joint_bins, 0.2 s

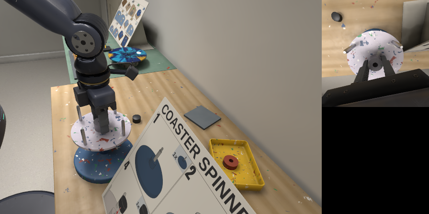R joints 20 31 97 0 52 -32, 445 -140 134, 0 0 -100, 20 -98 0, 35. Torso joints 547. Base. Camera 408 -563 496, 34 72 -60, 92 -39 6

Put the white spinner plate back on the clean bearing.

128 130 129 128 125 128 54 128 128 128 128
